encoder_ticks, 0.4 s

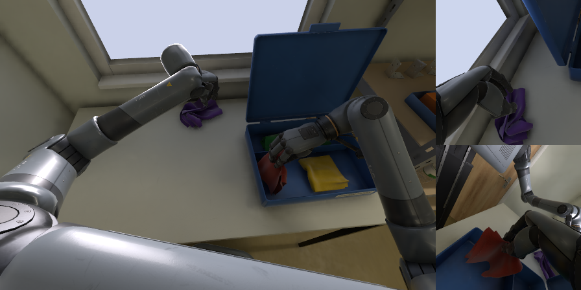R joints 13 37 -9 118 102 -98 -62, 402 -115 927, -14 33 -93, -36 86 35, 0, tips 16 35 124, 24 51 125, 6 52 125, -13 47 121. L joints 36 44 -38 106 39 -71 31, 626 135 926, 0 0 -100, -94 35 0, 24, tips 17 -27 123, 25 -67 124, 6 -67 124, -14 -68 121. Torso joints 654. Base. Head 10 56. Camera 120 12 1397, 55 10 -83, 17 -99 0
2200,2464,1940,3389,3210,927,1341,0,16,35,124,24,51,125,6,52,125,-13,47,121,2459,2544,1617,3254,2496,1243,2401,24,17,-27,123,25,-67,124,6,-67,124,-14,-68,121,654,0,0,2048,2161,2686

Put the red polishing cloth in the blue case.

2183,2471,1960,3353,3220,918,1294,0,20,65,112,23,33,117,6,43,121,-12,47,120,2459,2544,1617,3254,2496,1244,2401,25,17,-26,123,25,-67,124,6,-68,124,-15,-68,121,654,0,0,2048,2160,2686
